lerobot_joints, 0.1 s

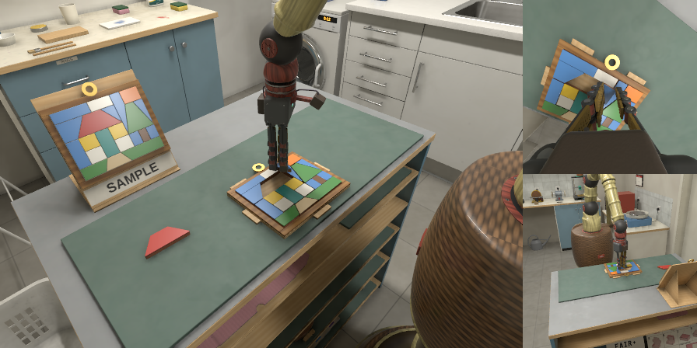R joints 0 15 40 94 0 30 -20, 550 2 65, 1 0 -100, 34 -94 0, 23. Torso joints 254. Camera 205 543 545, 46 -62 -63, -82 -57 -4
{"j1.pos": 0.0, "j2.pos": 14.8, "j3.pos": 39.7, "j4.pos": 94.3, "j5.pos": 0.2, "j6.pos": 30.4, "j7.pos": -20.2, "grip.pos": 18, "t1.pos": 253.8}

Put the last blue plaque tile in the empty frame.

{"j1.pos": -0.2, "j2.pos": 14.7, "j3.pos": 40.0, "j4.pos": 94.7, "j5.pos": 0.8, "j6.pos": 30.3, "j7.pos": -24.0, "grip.pos": 15, "t1.pos": 253.8}
